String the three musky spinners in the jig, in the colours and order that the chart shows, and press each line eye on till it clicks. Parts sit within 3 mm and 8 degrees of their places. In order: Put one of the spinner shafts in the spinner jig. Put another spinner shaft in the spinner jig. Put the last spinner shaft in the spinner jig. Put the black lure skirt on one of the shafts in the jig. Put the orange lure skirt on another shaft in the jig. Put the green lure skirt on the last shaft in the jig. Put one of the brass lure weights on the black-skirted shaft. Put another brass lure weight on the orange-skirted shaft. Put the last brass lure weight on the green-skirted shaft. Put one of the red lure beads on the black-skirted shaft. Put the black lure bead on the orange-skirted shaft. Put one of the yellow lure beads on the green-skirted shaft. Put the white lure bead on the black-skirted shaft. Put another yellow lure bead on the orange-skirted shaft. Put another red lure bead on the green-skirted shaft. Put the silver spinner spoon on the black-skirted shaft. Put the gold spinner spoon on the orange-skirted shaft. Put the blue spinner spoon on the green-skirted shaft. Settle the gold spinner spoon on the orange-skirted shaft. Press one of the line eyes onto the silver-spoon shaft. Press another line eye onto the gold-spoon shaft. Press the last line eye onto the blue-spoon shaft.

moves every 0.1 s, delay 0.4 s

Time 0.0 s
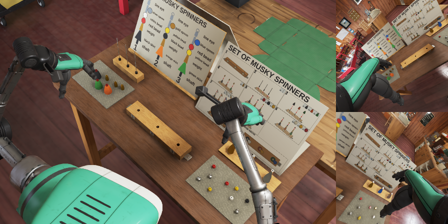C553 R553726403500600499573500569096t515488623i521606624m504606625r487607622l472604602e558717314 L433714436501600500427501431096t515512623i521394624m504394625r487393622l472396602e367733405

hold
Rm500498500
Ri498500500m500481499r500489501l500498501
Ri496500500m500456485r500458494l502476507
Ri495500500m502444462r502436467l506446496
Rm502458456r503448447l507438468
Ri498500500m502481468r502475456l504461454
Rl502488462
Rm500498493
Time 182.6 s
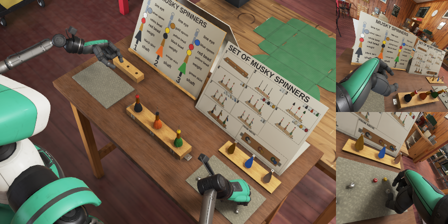C553 R555791376500600500595500532011t518528606i517566608m507543574r490540566l478539559e507716291 L453750497568550446438500422014t515473624i515432626m506457574r490460566l479461560e334737458

Rt500503500i500497500
Rt500505500i501495500
hold
Ri501495500
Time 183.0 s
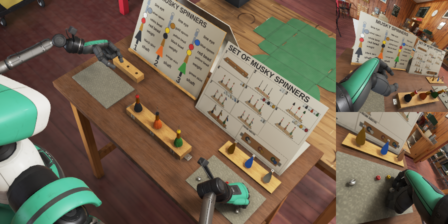C553 R555795377500600500595500532011t518528606i517566608m507543574r490540566l478539559e507717292 L453750497568550446438500422014t515473624i515432626m506457574r490460566l479461560e334737458

Ri500496500
Rt500501500i500496500
Rt500499499i500499499
Rt500501498i500498498m500500497r500500497l501500498
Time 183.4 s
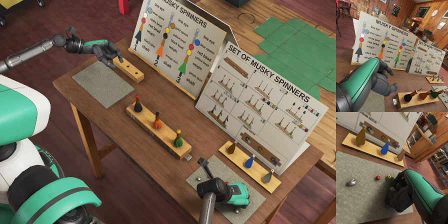C553 R555796377500600500595500532004t518533606i518561607m507543574r490540566l478539559e507717292 L453750497568550446438500422014t515473624i515432626m506457574r490460566l479461560e334737458

hold
R500500500t501504499i501497500m500500497r500500497l501501497
Ri500497500m500500497r500500497
Rm500500497r500500497l500500498
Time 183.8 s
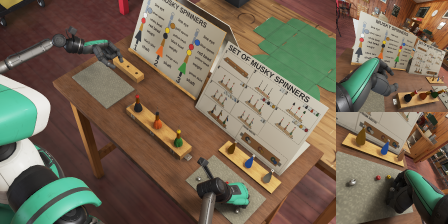C553 R555796377500600500595500532004t517532606i518559607m507543574r490540566l478539559e507717292 L453750497568550446438500422014t515473624i515432626m506457574r490460566l479461560e334737458

Ri500497499m500500497r500500497l500500498
R500500500t500504499i501496499m500500497r500500497l500500498
R500494500m500500497l500501498
R500487500
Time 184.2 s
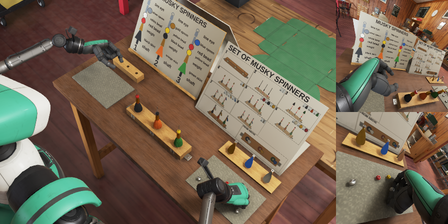C553 R555795377500600500595500532002t518533606i518558607m507543570r490540562l479540556e507717292 L453750497568550446438500422014t515473624i515432626m506457574r490460566l479461560e334737458

R500476500m500501498r500501499l500501499
R498468502
R492465508500499500500
R485466517500497500500r500501499l500500499e503491502
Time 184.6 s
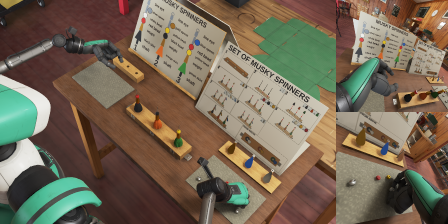C553 R555794377500600500595500532002t518534606i519558608m507544566r490540559l478540553e507717292 L453750497568550446438500422014t515473624i515432626m506457574r490460566l479461560e334737458

R476469526500495500500e506493510
R470470532499495500500
R467470535499495501500
R467470536500494501500
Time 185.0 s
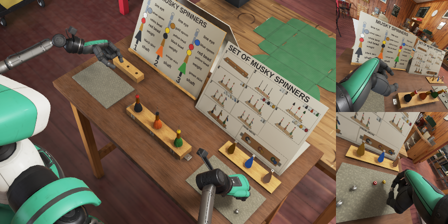C553 R553782379500600500595500533002t517534606i519558608m507545565r490541558l478541553e507714290 L453750497568550446438500422014t515473624i515432626m506457574r490460566l479461560e334737458

R468471535500494500500
R467471535500494500500
R466474536500495500500
R465477538500494500500
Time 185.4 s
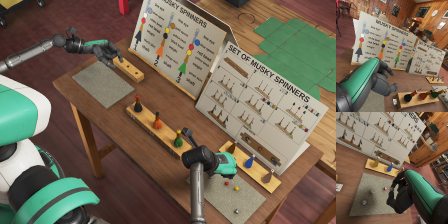C553 R541769392500600500592500539002t517534606i519558608m507545565r490541558l478541552e510712296 L453750497568550446438500422014t515473624i515432626m506457574r490460566l479461560e334737458

R464483540500494501500
R463488540500494501500
R462493541500494500500
R462497541500494500500
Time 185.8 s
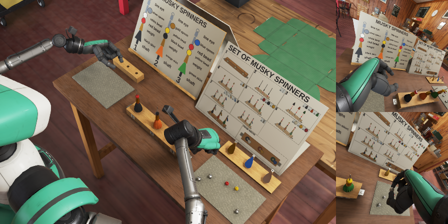C553 R528758407501600500589500546002t517534606i519558608m507545565r490541558l478541552e513712308 L453750497568550446438500422014t515473624i515432626m506457574r490460566l479461560e334737458

R462500541500494500500
R461501541500495500500
R461501541501495500500
R462501541501494500500
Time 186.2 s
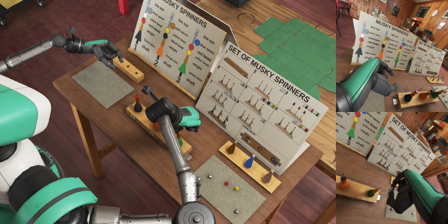C553 R513754424500600500584500554002t517534606i519558608m507545565r490541558l478541552e514713325 L453750497568550446438500422014t515473624i515432626m506457574r490460566l479461560e334737458

R462501541501494500500
R462501540500494500500
R462502539500495500500
R465501537501495500500
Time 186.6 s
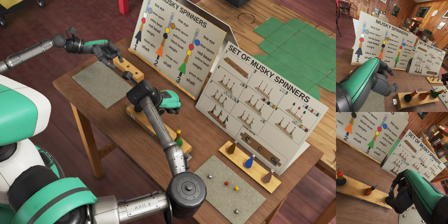C553 R497754441500600500580500560002t517534606i519558608m507545565r490541558l478541552e511713344 L453750497568550446438500422014t515473624i515432626m506457574r490460566l479461560e334737458

R473500529501496500500
R482500519501497499500
R492500509
R498500503
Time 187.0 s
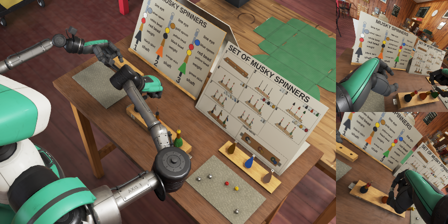C553 R482755458500600499575501566002t517534606i519558608m507545565r490541558l478541552e502713362 L453750497568550446438500422014t515473624i515432626m506457574r490460566l479461560e334737458

hold
hold
hold
R498500501
